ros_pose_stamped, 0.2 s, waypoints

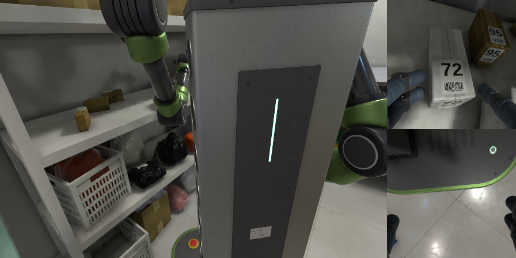R 32 -219 445, 0 0 -100, 100 0 0, 126, tips 0 -75 146, 12 74 147, -12 74 147. L 744 139 884, 60 47 -65, 71 -68 16, 63, tips 0 41 145, 12 -40 147, -12 -39 147. Base. Camera -450 153 1114, 91 -8 -41, -11 -99 -6
right_pose: {position: {x: 0.0320, y: -0.2189, z: 0.4454}, orientation: {x: -0.708, y: -0.707, z: 0.000, w: 0.001}}
right_gripper: {position: 0.1261}
right_thumb: {thumb_x: 0.0000, thumb_y: -0.0748, thumb_z: 0.1456}
right_index: {index_x: 0.0115, index_y: 0.0736, index_z: 0.1467}
right_middle: {middle_x: -0.0115, middle_y: 0.0736, middle_z: 0.1467}
left_pose: {position: {x: 0.7442, y: 0.1394, z: 0.8843}, orientation: {x: -0.821, y: -0.387, z: -0.408, w: 0.097}}
left_gripper: {position: 0.0632}
left_thumb: {thumb_x: 0.0000, thumb_y: 0.0407, thumb_z: 0.1452}
left_index: {index_x: 0.0115, index_y: -0.0397, index_z: 0.1465}
left_middle: {middle_x: -0.0115, middle_y: -0.0394, middle_z: 0.1467}
base: {forward: 0.0000, left: 0.0000, turn_left: 0.000}

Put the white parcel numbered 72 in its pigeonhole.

right_pose: {position: {x: 0.0320, y: -0.2191, z: 0.4453}, orientation: {x: -0.708, y: -0.707, z: 0.000, w: 0.000}}
left_pose: {position: {x: 0.7444, y: 0.1399, z: 0.8829}, orientation: {x: -0.821, y: -0.387, z: -0.408, w: 0.096}}
left_gripper: {position: 0.0622}
left_thumb: {thumb_x: 0.0000, thumb_y: 0.0388, thumb_z: 0.1452}
left_index: {index_x: 0.0115, index_y: -0.0376, index_z: 0.1465}
left_middle: {middle_x: -0.0115, middle_y: -0.0376, middle_z: 0.1467}
base: {forward: 0.0001, left: -0.0001, turn_left: 0.000}
